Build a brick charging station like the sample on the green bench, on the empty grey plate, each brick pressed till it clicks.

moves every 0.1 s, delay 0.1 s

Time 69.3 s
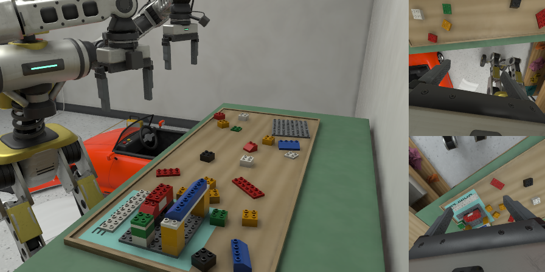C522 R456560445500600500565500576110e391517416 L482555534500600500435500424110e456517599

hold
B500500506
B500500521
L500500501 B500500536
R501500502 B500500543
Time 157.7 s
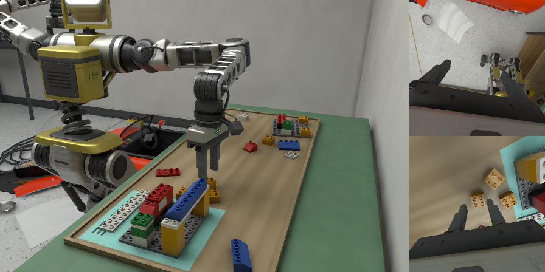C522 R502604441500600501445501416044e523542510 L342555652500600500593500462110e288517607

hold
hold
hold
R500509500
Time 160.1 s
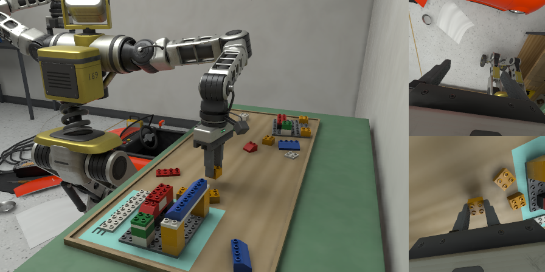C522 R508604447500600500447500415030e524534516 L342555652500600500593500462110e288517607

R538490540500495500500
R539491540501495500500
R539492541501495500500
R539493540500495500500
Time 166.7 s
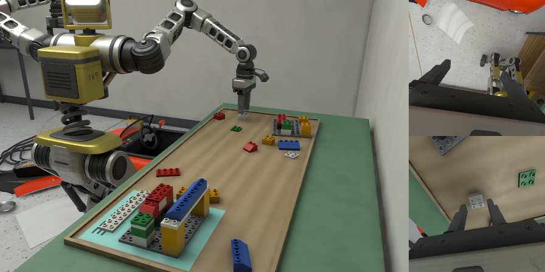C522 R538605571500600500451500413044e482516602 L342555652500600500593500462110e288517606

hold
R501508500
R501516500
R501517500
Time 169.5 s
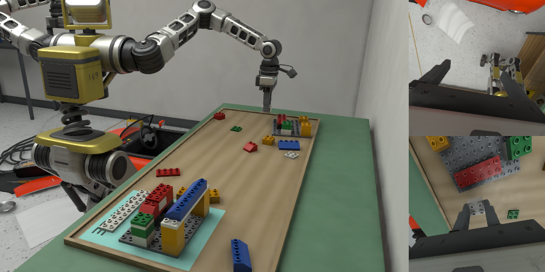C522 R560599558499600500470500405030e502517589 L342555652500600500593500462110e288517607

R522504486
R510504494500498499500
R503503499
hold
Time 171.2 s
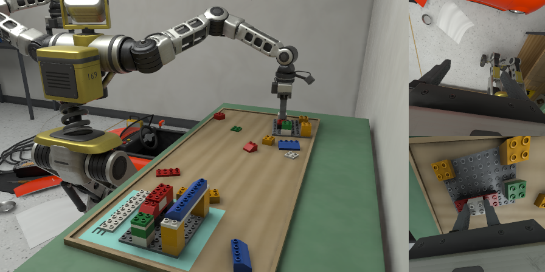C522 R571603551501600500480500402030e511523582 L341555652500600500593500462110e288517607

R500502500
hold
hold
R500502500500500500514
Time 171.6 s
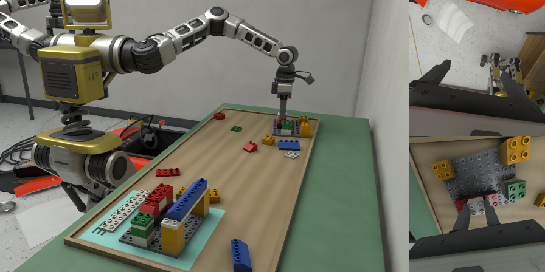C522 R571603551500600500480500402030e511522582 L342555652500600500593500462110e288517606

hold
hold
hold
R500497500
R500485497
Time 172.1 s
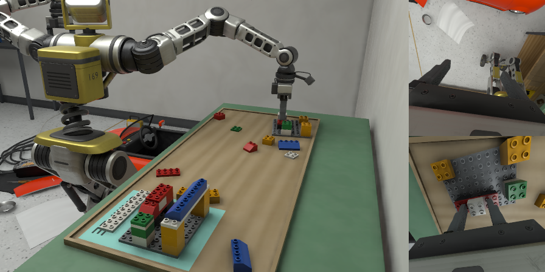C522 R571604551500600500480500402044e511522582 L342555652500600500593500462110e288517606

R499474491500502500500
R498477475500506500500e502485487
R496487458500511501500
R496496447500513501500
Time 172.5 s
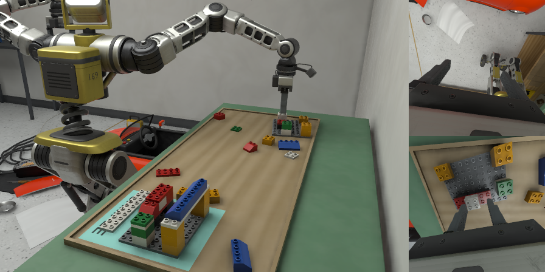C522 R570595544500600500474500403044e512517577 L342555652500600500593500462110e288517607

R496501446500513500500
R496503448500512500500
R496505448500512500500
R496506448500513500500
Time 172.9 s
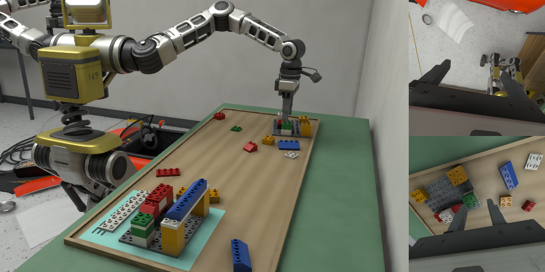C522 R568595524500600500458500409044e517518568 L342555652500600500593500462110e288517607

R496508447499513500500
R496510448499512500500
R496512450500512499500
R496514457500510499500
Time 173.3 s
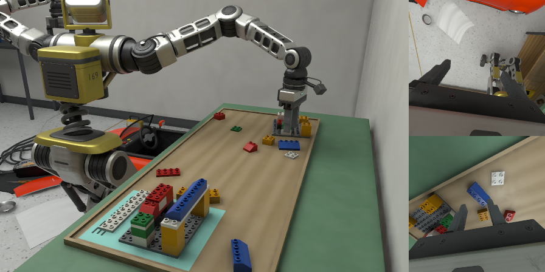C522 R567599502499600500442500418044e523521554 L342555652500600500593500462110e288517607

R497515466499508500500
R499511481499505500500
R500506492
R500502499
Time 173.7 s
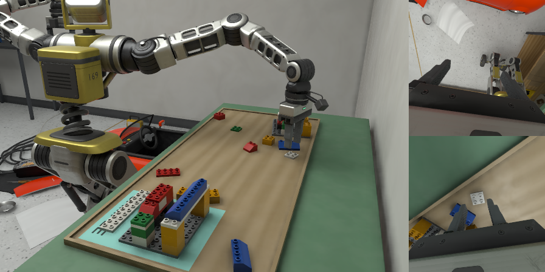C522 R565604487500600500433500426044e526527543 L342555652500600500593500462110e288517607

R500501500500500500500
hold
hold
R499511500
R499520500
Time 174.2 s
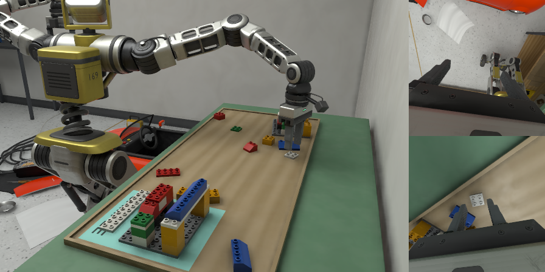C522 R565605487500600500432500426044e526527543 L342555652500600500593500462110e288517607

R500520500
R501513500
R500507500
hold
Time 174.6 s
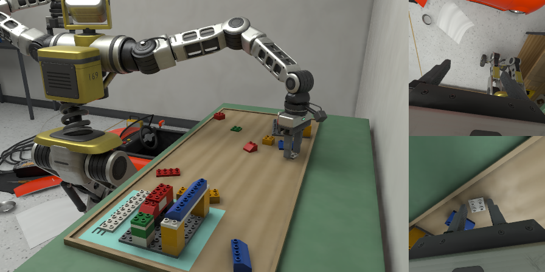C522 R565612487500600500432500426044e527529541 L342555652500600500593500462110e288517606

hold
R500500500500500500460
R500500500500500500460
R500500500500500500469
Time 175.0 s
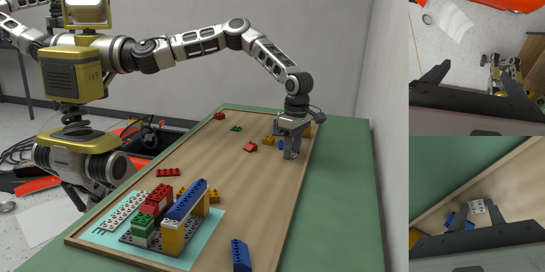C522 R565613487500600500432500426031e527530541 L342555652500600500593500462110e288517607

hold
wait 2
R501486506500498500500
R502473515500495500500
R503470529500490500500
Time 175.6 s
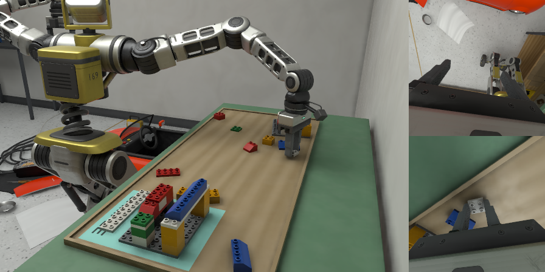C522 R566607489500600500435500424031e526527545 L342555652500600500593500462110e288517606

R504475541500486500500
R506481548500483501500
R506486551500482501500
R506490552501482500500
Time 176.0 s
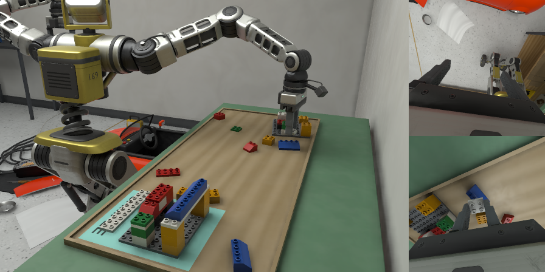C522 R568599506500600499451499413031e523521555 L342555652500600500593500462110e288517606

R506493551501482500500
R505498545500484500500
R504502537500487501500
R503504523500492501500
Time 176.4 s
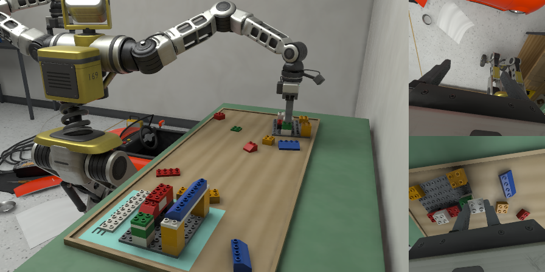C522 R570597526500600500474500403031e517518567 L342555652500600500593500462110e288517606

R502504511501496500500
R501503503
R500502500
hold
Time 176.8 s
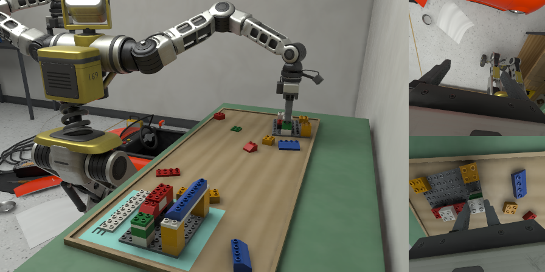C522 R571598531500600500480500402031e516518570 L342555652500600500593500462110e288517607

R500501500
hold
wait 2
R500503500
R500505500
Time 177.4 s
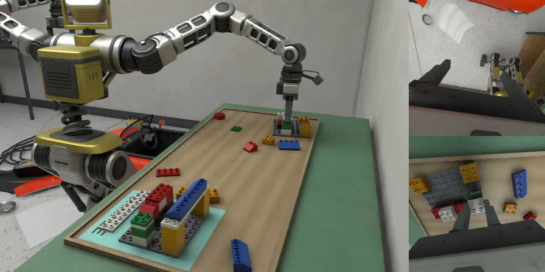C522 R571599531500600500480500402031e516518570 L342555652500600500593500462110e288517607

R500506500
R500506500500500499500
R500511500
R500516500500500500500
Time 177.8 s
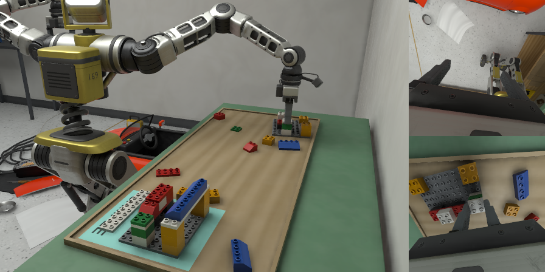C522 R571601530501600500480500402031e517519570 L342555652500600500593500462110e288517607

R500516500
hold
R499509500
R499504500
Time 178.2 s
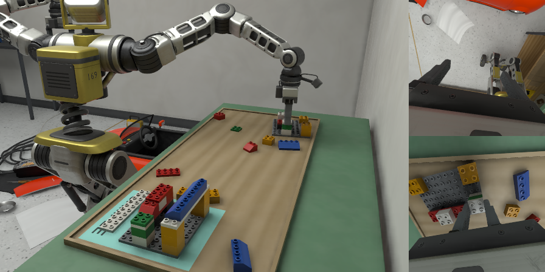C522 R571602530501600500480500402031e517520570 L342555652500600500593500462110e288517607

R499502500
hold
hold
R500502500500500501513
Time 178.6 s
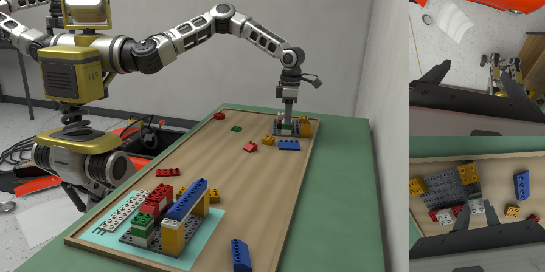C522 R571602530501600500480500402031e517519570 L342555652500600500593500462110e288517606

hold
hold
hold
R499498500
R497487498500501500500
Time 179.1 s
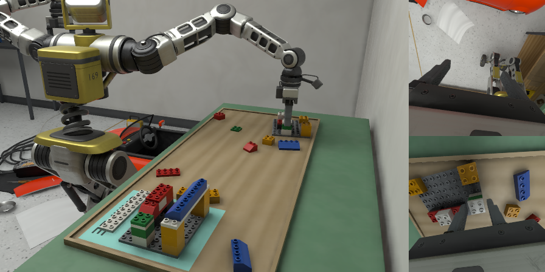C522 R571602530500600500480500402044e517520570 L342555652500600500593500462110e288517606

R493476493500503500500
R482479482500509500500
R472491471500515500500
R467504466500517500500
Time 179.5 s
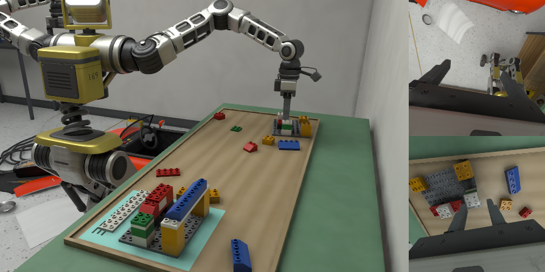C522 R565595525500600500471500404044e514514570 L342555652500600500593500462110e288517607

R468513467500516500500
R475521475500512500500
R485524484500508500500
R493519492
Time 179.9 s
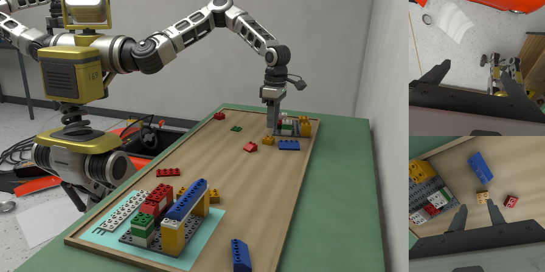C522 R554600514501600500453501412044e516514567 L342555652500600500593500462110e288517607

R497510497
R500503500
hold
hold
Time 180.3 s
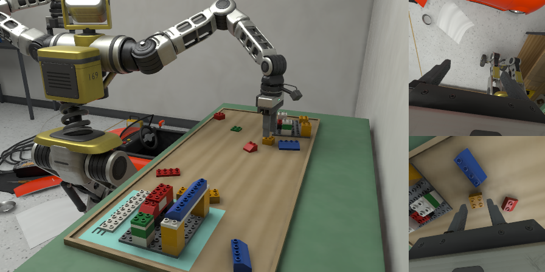C522 R552605512500600500450500413044e517516565 L342555652500600500593500462110e288517607

hold
R500508500
R500516500500501500500
R500516500
R501511500
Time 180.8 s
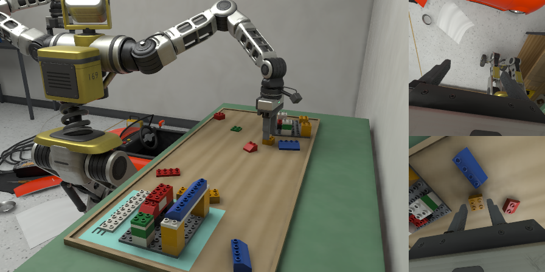C522 R552609512500600500450500414044e519518564 L342555652500600500593500462110e288517607

R501505500
R500502500
hold
R499500500500500500460
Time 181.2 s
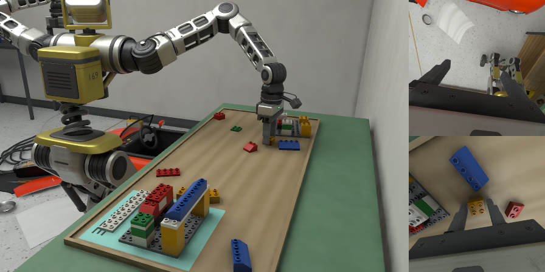C522 R552611512500600500450500414044e519518564 L342555652500600500593500462110e288517607

R500500500500500500460
R500500500500500500465
hold
hold
hold
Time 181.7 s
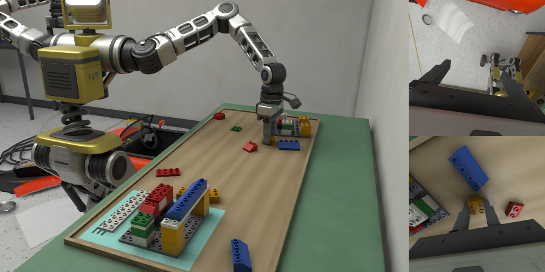C522 R552611512500600500450500414030e519518564 L342555652500600500593500462110e288517607

R502484502
R505468506500499500500
R513462516500497500500
R521466525500495501500
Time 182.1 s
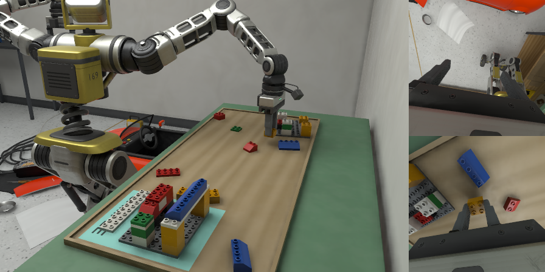C522 R554603514501600500451500413030e517516566 L342555652500600500593500462110e288517607

R528475533500493501500
R532484538500492500500
R534492540500492500500
R535497540500492500500
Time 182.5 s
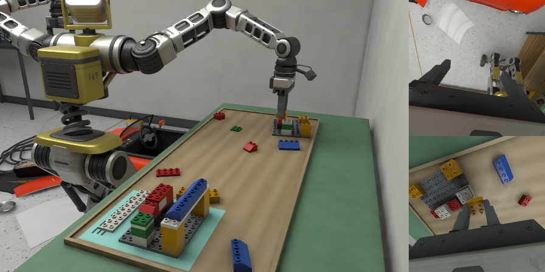C522 R568593530500600500461499408030e514516573 L342555652500600500593500462110e288517607

R535501541501492500500
R535505541501492499500
R534509540500492499500
R533513538500493500500
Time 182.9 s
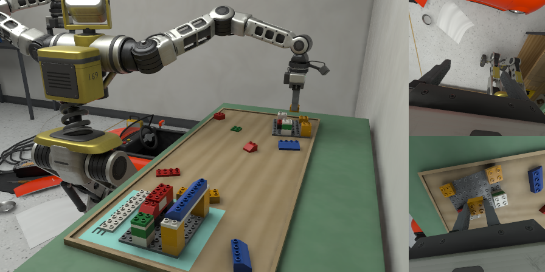C522 R583594547500600500472499404030e517524573 L342555652500600500593500462110e288517607

R528516533501494500500
R522517525501495499500
R513513515501497499500
R506508507
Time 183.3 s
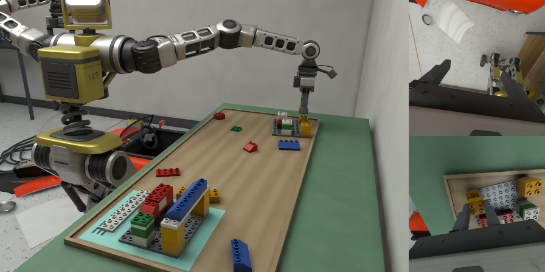C522 R592601558500600500479500402030e522534569 L342555652500600500593500462110e288517607

R502504502
R501502500
hold
R500501500
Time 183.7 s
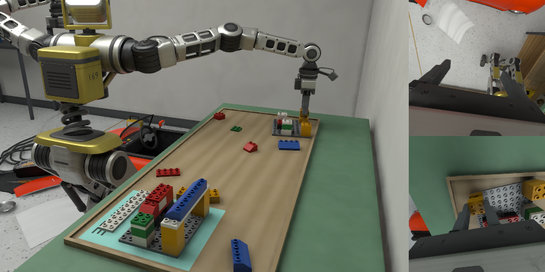C522 R593602559500600500479500402030e522535568 L342555652500600500593500462110e288517607

hold
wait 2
R500502499
R500504499
R500506499499500500500
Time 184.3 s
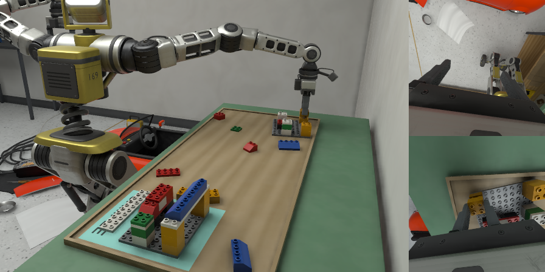C522 R593603559500600500479500402030e523536569 L342555652500600500593500462110e288517607

R500506500
R500511500
R500516500
R500516500
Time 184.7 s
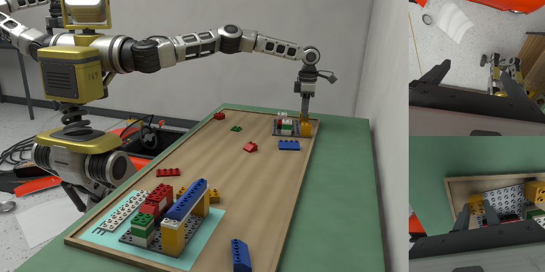C522 R593605559501600499480500402030e523537569 L342555652500600500593500462110e288517607

R500515500
R500509500
R500504500
R500502500
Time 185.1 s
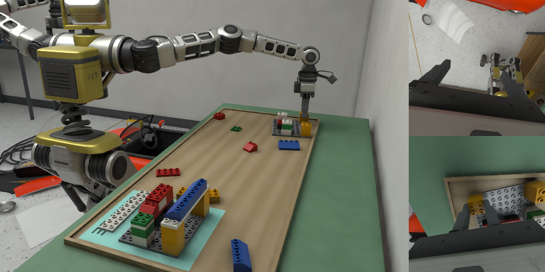C522 R593605559501600500480500402030e523537569 L342555652500600500593500462110e288517607

hold
R500502500500500500500
hold
hold
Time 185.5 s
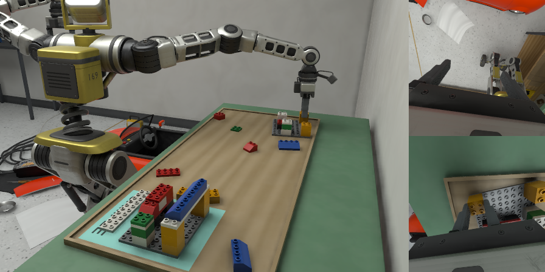C522 R593605559501600500479500402030e522537569 L342555652500600500593500462110e288517606

R500502500500500501514
hold
R500501500
hold
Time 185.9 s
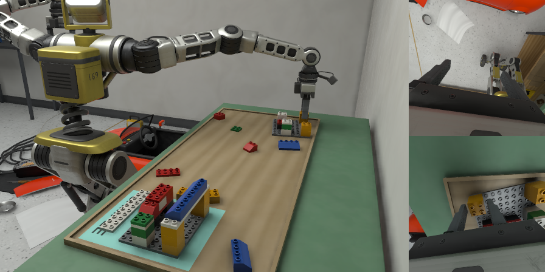C522 R593605559500600500479500402044e523537569 L342555652500600500593500462110e288517607

R499497499
R497485497500503500500
R493473493500508499500
R484474484500519499500
R475484474500530500500
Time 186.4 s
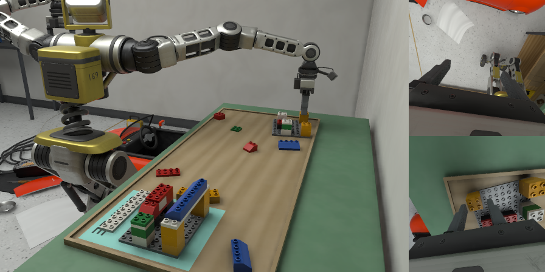C522 R591599557500600500474500403044e521533570 L342555652500600500593500462110e288517607

R471493468500535501500e488479510
R470497468500536501500
R470498468500535500500
R470499468500535500500
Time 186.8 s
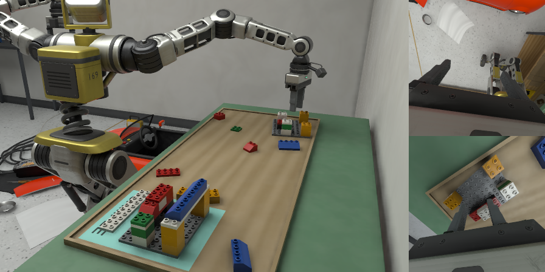C522 R580595545500600500433500426044e516524575 L342555652500600500593500462110e288517607

R470500468500536500500
R470501468500536501500
R471502468500535501500
R471503468500535501500
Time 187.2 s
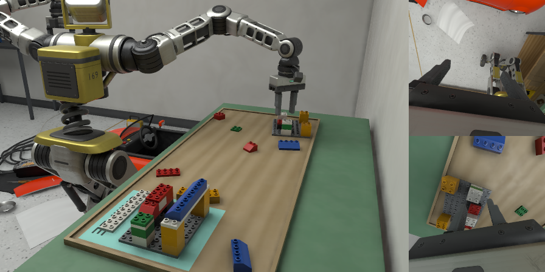C522 R567595532500600500405500470044e514521577 L342555652500600500593500462110e288517607

R470504468500535500500
R470505468500535500500
R470505468500535501500
R471506468500535501500
